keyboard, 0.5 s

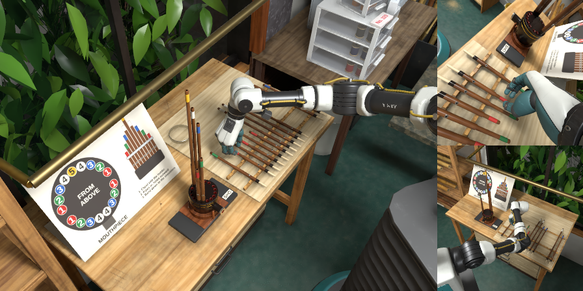R 59 1077 910, 18 96 23, -59 29 -75, 13, tips 15 33 124, 24 61 125, 6 61 126, -10 40 66, -21 39 59. Base. Camera 1136, 0 76 65, 100 0 0

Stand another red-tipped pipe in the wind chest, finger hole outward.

> d2 f26 w3
